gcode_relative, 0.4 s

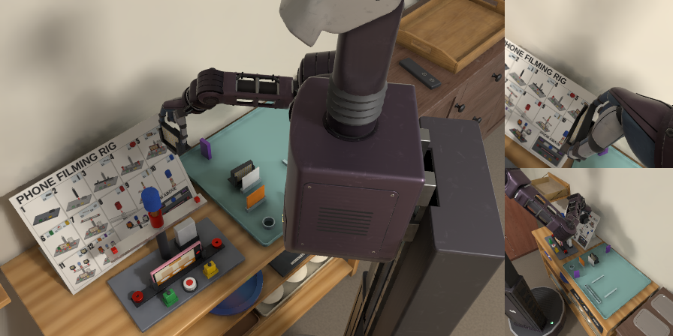R 425 -376 310, 16 19 -97, 80 -60 1, 48, tips 13 -2 105, 12 80 106, 6 38 53, -8 36 47, -18 35 43. Base. Camera 106 459 1184, 9 -64 -76, -99 -14 -1

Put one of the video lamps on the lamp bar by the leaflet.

G91 G1 X26.1 Y64.8 Z23.7 A0.1 B0.3 C17.2 S33.4
